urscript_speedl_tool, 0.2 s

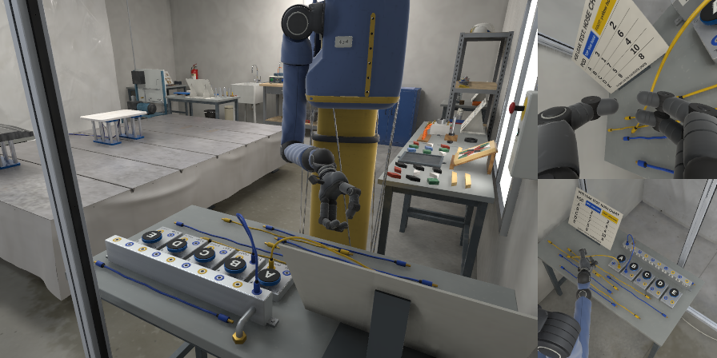R 216 441 875, 14 42 -89, -44 84 33, 24, tips 0 -24 158, 15 22 160, -15 23 160. Base. Camera 605, 0 34 94, 100 0 0

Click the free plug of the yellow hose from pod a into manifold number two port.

speedl(in_tool([-0.119, -0.099, 0.086, -0.61, -0.10, 0.31]), a=5)
rq_move(214)
set_thumb([0.000, 0.000, 0.000])
set_index([0.000, 0.000, 0.000])
set_middle([0.000, 0.000, 0.000])
set_base([0.000, 0.000, 0.00])
